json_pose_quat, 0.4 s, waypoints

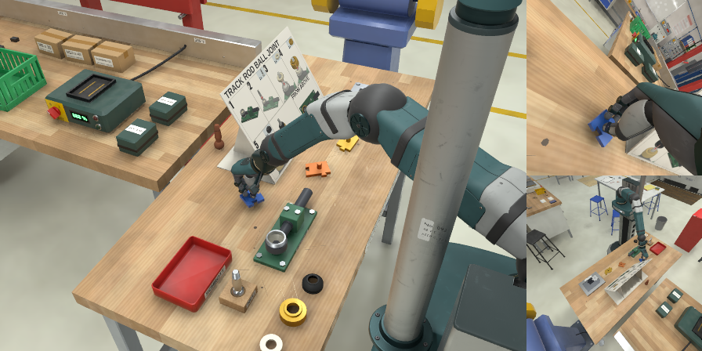R 339 656 43, 12 -4 -99, 24 97 -1, 6, tips 15 35 124, 24 55 125, 6 58 126. Base. Camera -478 149 961, 65 37 -67, 46 -89 -4
{"arm": {"position": [0.339, 0.656, 0.043], "rotation": [0.061, 0.123, 0.990, -0.013], "gripper": 0.006, "thumb": [0.015, 0.035, 0.124], "index": [0.024, 0.055, 0.125], "middle": [0.006, 0.058, 0.126]}, "base": [0.000, 0.000, 0.000]}

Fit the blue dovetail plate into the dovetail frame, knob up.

{"arm": {"position": [0.339, 0.656, 0.112], "rotation": [0.061, 0.122, 0.991, -0.013], "gripper": 0.000, "thumb": [0.015, 0.043, 0.121], "index": [0.023, 0.052, 0.124], "middle": [0.006, 0.053, 0.124]}}
